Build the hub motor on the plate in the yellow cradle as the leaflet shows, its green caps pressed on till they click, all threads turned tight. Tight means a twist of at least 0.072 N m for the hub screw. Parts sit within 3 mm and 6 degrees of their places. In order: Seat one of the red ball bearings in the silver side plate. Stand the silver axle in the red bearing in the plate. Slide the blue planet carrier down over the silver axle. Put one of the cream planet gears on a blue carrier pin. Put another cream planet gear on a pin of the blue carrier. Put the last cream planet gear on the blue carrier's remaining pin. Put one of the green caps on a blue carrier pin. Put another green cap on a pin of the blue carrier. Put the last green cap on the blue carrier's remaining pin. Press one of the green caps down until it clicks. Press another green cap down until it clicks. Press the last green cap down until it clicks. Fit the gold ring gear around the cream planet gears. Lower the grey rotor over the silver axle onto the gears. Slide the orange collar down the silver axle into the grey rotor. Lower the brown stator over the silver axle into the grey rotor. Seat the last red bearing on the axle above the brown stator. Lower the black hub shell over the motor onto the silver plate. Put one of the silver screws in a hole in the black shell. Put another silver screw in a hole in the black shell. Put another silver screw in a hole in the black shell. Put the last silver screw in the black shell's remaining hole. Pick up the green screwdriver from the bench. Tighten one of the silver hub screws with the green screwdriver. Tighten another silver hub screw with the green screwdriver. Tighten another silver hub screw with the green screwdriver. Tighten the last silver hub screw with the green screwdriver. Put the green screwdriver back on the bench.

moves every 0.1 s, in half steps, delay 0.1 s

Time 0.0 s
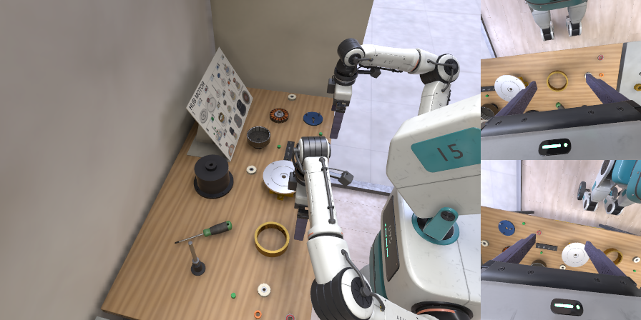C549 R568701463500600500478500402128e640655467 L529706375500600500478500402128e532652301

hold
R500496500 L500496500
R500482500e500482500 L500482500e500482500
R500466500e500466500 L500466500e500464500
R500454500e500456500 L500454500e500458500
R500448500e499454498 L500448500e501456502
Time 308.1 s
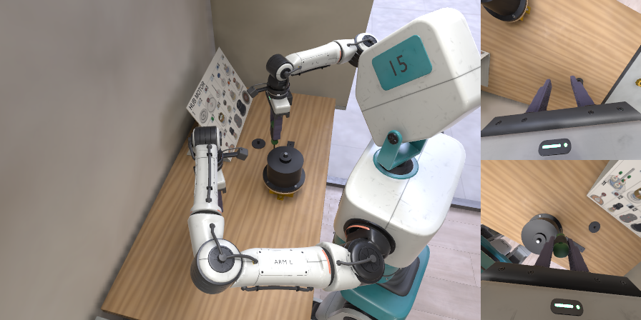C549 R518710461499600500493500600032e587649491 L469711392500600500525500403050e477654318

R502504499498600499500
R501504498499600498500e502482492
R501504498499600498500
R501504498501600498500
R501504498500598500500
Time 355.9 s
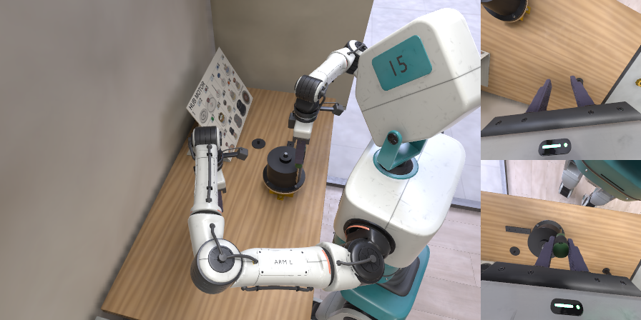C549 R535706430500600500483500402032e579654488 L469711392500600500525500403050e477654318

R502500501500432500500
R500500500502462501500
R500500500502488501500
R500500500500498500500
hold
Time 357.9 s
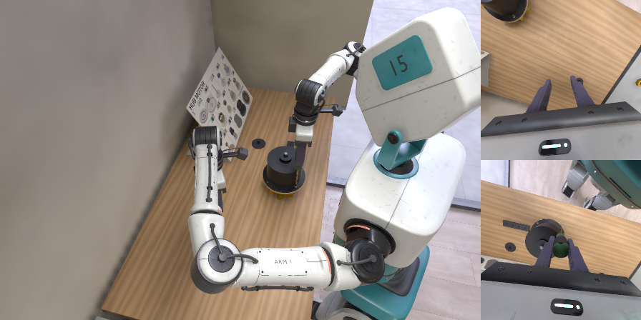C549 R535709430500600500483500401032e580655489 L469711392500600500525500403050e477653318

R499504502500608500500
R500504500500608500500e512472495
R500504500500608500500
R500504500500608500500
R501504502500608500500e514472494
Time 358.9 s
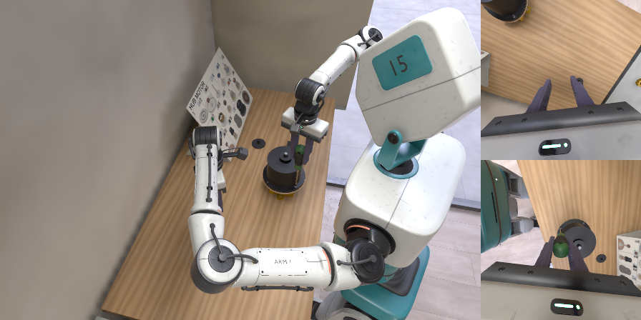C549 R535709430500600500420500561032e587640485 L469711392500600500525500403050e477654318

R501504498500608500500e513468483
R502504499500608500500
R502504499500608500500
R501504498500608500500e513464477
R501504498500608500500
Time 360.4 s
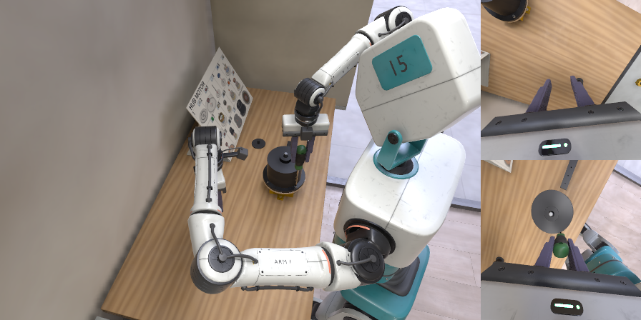C549 R535709430500600500600500499032e595618470 L469711392500600500525500403050e477653318

R500488500500496500500
R500488500500470500500
R500496500500440500500
R500500500500416500500
R500500500500400500500e488530528
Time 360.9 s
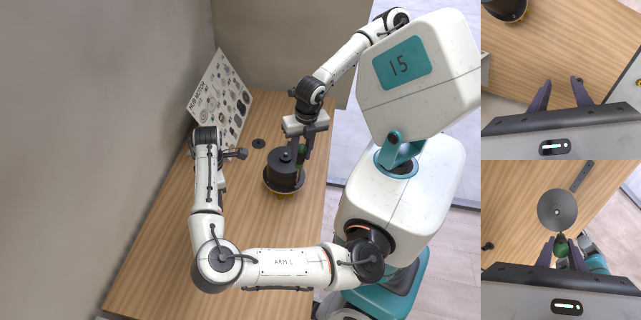C549 R535707430500600500595500531032e595620472 L469711392500600500525500403050e477653318

R500500500500394500500
R499500502500392500500
R499500502500392500500
R499500502500392500500e486530519
R500500500500392500500
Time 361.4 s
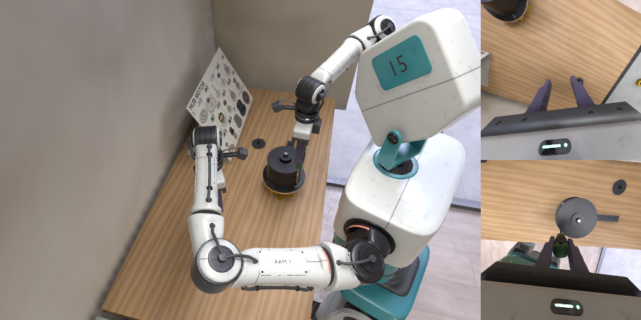C549 R535707430500600500523500597032e591630480 L469711392500600500525500403050e477653318

R500500500500392500500
R498500501500392500500
R498500501500392500500e488528513
R500500500500392500500
R501500498500392500500
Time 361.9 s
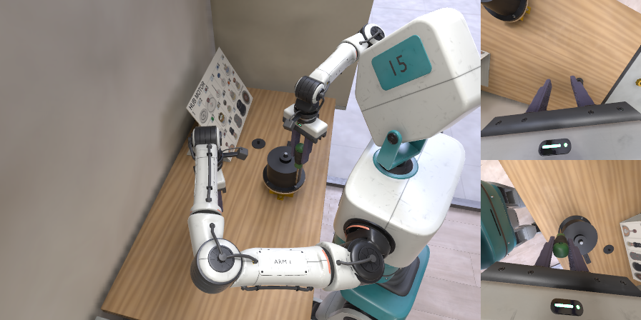C549 R535707431500600500428500569032e587639485 L469711392500600500525500403050e477654318

R500500500500390500500e487528509
R498500499500390500500
R498500499500392500500
R501500498500392500500e486526505
R501500498500392500500
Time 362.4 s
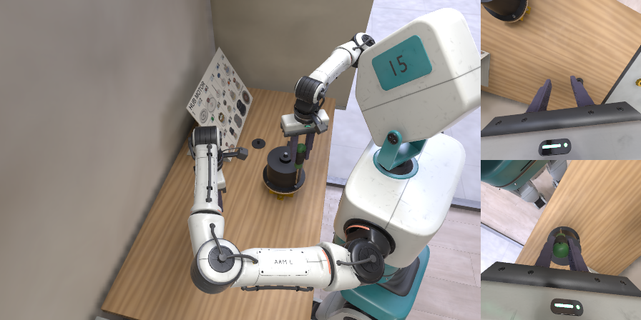C549 R535707430500600500404500472032e583647488 L469711392500600500525500403050e477654318

R501500498500392500500
R500500500500392500500e487522501
R500500500502394501500
R501500498502408501500
R501500498500426500500
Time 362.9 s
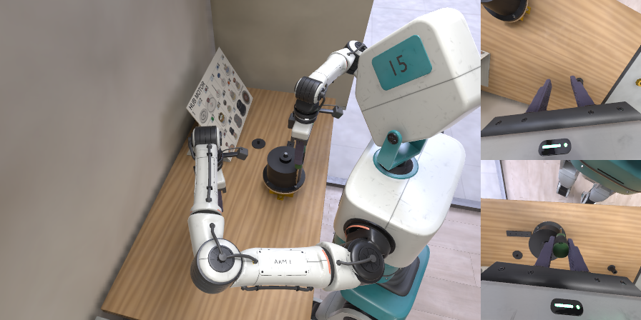C549 R535707430500600500465500406032e580654489 L469711392500600500525500403050e477653318

R500500500500458500500
R500500500
hold
R500498500500500500500
hold
R500500500
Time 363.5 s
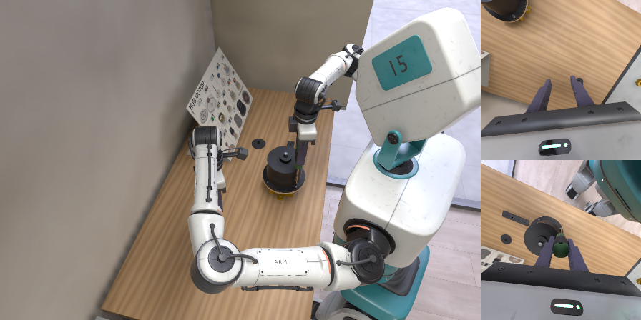C549 R535707430500600500499500400032e578657489 L469711392500600500525500403050e477653318

R500508500
R500514500500504500500
R500510500500530500500
R500504500500560500500e508484500
R500504500500584500500
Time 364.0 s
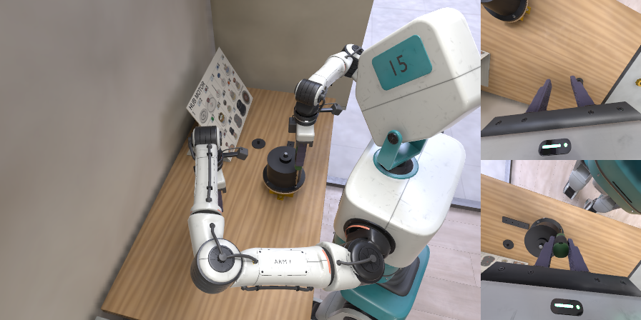C549 R535709430500600500483500401032e579657489 L469711392500600500525500403050e477653318

R499504502498602499500
R499504502498608499500e513478499
R500504500500610500500
R500504500500610500500
R500504500500610500500e514470495
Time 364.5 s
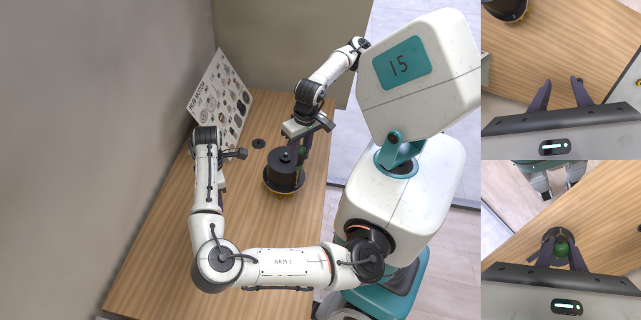C549 R535709430500600500409500458032e581651488 L469711392500600500525500403050e477653318

R502504501500610500500
R502504501500610500500
R502504501500610500500e515472492
R502504501500610500500
R502504501500608500500
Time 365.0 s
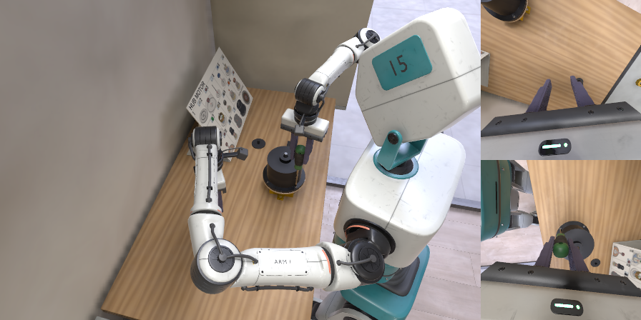C549 R535709430500600500418500558032e585643486 L469711392500600500525500403050e477654318

R502504501500608500500e514468487
R502504501500610500500
R501504498500610500500
R501504498500608500500
R501504498500608500500e512464478
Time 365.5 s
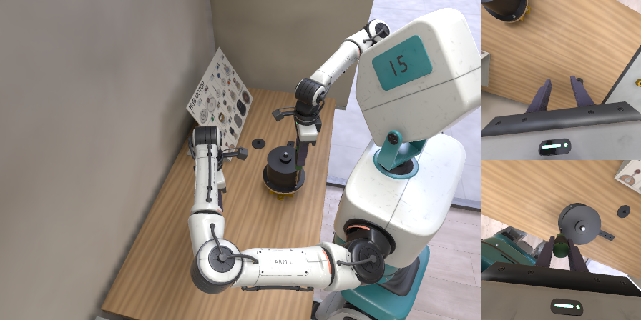C549 R535709430500600500509500600032e589635483 L469711392500600500525500403050e477654318

R501504498500610500500
R501504498500610500500
R501504498500608500500e514464471
R500504500500606500500
R500504500500594500500
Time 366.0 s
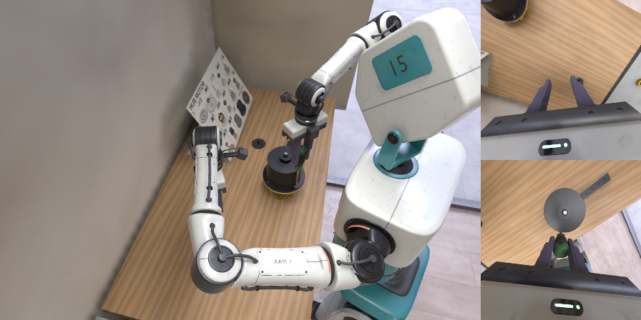C549 R535709430500600500590500543032e592625476 L469711392500600500525500403050e477654318

R500504500500574500500
R500504500500542500500
hold
hold
R500496500
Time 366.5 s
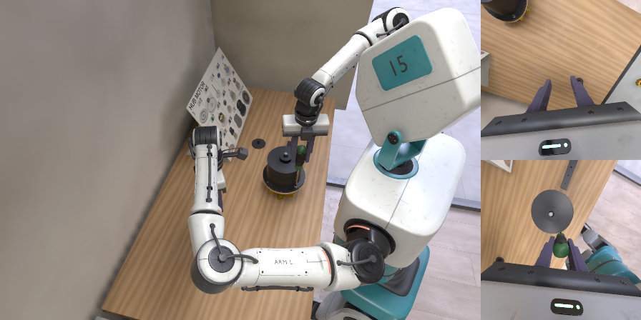C549 R535709430500600500600500499032e594620472 L469711392500600500525500403050e477654318

R501488498500494500500
R501488498500470500500
R500496500500440500500
R499500502500416500500e489524524
R499500502500400500500
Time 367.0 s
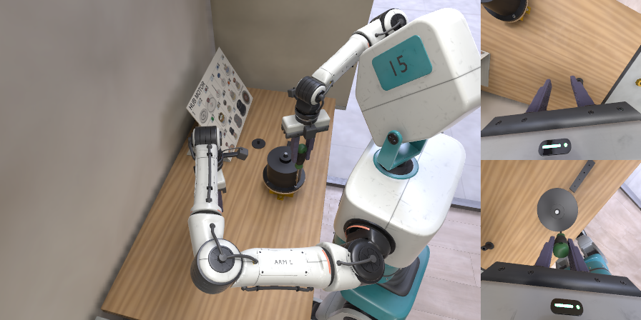C549 R535708430500600500595500531032e594622474 L469711392500600500525500403050e477654318

R500500500500394500500
R499500502500392500500
R499500502500392500500e488532522
R500500500500392500500
R500500500500392500500
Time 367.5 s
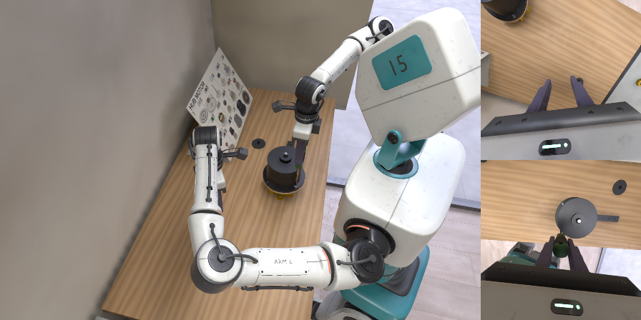C549 R535708430500600500523500597032e590631481 L469711392500600500525500403050e477653318

R499500502500392500500
R499500502500392500500e488528513
R500500500500392500500
R498500499500392500500
R498500499500392500500e487528509
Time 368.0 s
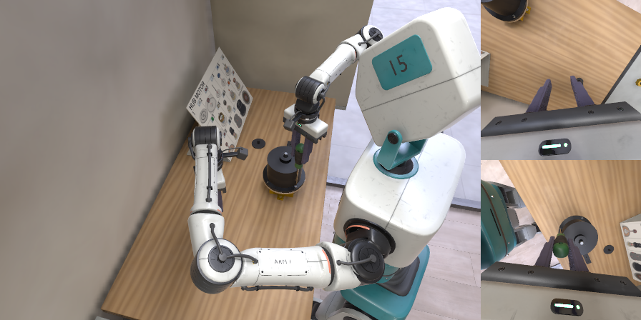C549 R535708430500600500435500576032e586640486 L469711392500600500525500403050e477653318

R498500499500392500500
R501500498500392500500
R501500498500392500500e486526505
R500500500500390500500
R500500500500390500500
